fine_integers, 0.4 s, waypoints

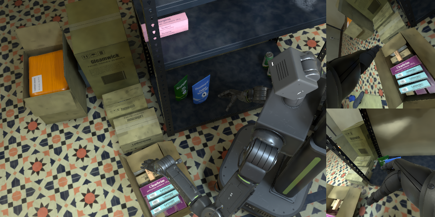R 330 -134 468, 47 65 -59, 69 -69 -21, 81, tips 13 -10 103, 18 89 104, 3 90 105, -11 90 102, -24 88 86. L 457 338 430, -15 29 -94, -91 32 25, 25, tips 47 -87 63, 22 -121 81, 3 -128 86, -15 -122 82, -34 -104 72. Camera 90 670 1998, 29 -37 -88, -87 -48 -9
32970,-13399,46782,-22806,-8105,-10059,8060,1252,-1036,10329,1775,8900,10427,330,8963,10528,-1055,8991,10218,-2366,8785,8576,45658,33826,42972,-17305,25221,5120,2521,4663,-8687,6260,2234,-12105,8113,317,-12832,8582,-1495,-12176,8204,-3352,-10350,7154

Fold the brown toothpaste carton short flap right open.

32972,-13438,36089,-22807,-8102,-10054,8060,1252,-1034,10329,1776,8898,10428,330,8961,10529,-1056,8989,10218,-2366,8784,8577,45614,33868,32277,-17307,25220,5126,2497,4665,-8684,6259,2222,-12087,8179,322,-12835,8576,-1470,-12129,8219,-3351,-10377,7161
